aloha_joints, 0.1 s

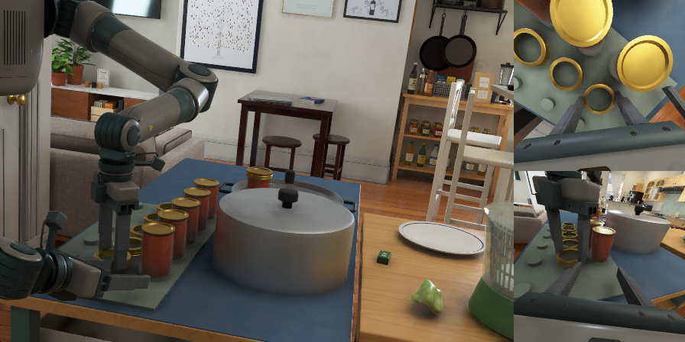R joints 48 32 -66 60 -44 64 -100, 652 -89 41, -5 94 -34, 100 5 0, 86. L joints 71 12 -95 90 71 -82 149, 561 -30 31, 0 0 -100, 93 -37 0, 73. Torso joints 855. Base. Camera 1390 -833 535, -51 82 -25, 83 55 10
[1.247, 0.201, -1.661, 1.577, 1.244, -1.423, 2.603, 0.57, 0.846, 0.557, -1.156, 1.051, -0.775, 1.109, -1.741, 0.67, 0.855, 0.000, 0.000, 0.000]

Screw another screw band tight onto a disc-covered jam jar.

[1.309, 0.215, -1.614, 1.637, 1.303, -1.492, 2.644, 0.53, 0.849, 0.527, -1.176, 1.078, -0.787, 1.055, -1.714, 0.67, 0.856, 0.000, 0.000, 0.000]
